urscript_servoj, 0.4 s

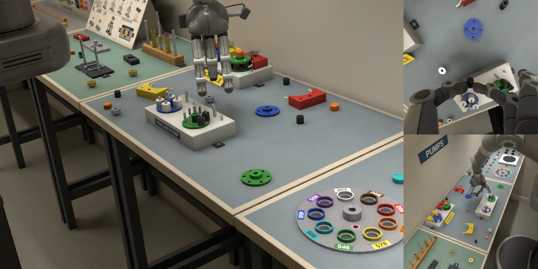R joints -45 53 -52 118 51 51 58, 527 15 120, 1 0 -100, -50 -87 0, 9, tips 0 -18 158, 30 107 170, 0 14 160, -30 100 174. Torso joints 925. Base. Camera -175 -1113 602, 45 78 -44, 84 -54 -10
servoj([-0.7883, 0.9163, -0.9094, 2.0629, 0.8895, 0.8923, 1.0064])
rq_move(240)
set_thumb([0.000, -0.018, 0.158])
set_index([0.030, 0.107, 0.170])
set_middle([0.000, 0.014, 0.160])
set_ring([-0.030, 0.100, 0.174])
set_torso([0.925])
set_base([0.000, 0.000, 0.0000])

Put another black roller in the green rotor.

servoj([-0.7513, 0.7685, -0.9158, 2.3508, 1.0127, 0.7347, 0.7420])
rq_move(255)
set_thumb([0.000, -0.010, 0.154])
set_index([0.030, 0.102, 0.173])
set_middle([0.000, 0.002, 0.154])
set_ring([-0.030, 0.096, 0.176])
set_base([0.000, 0.000, -0.0004])
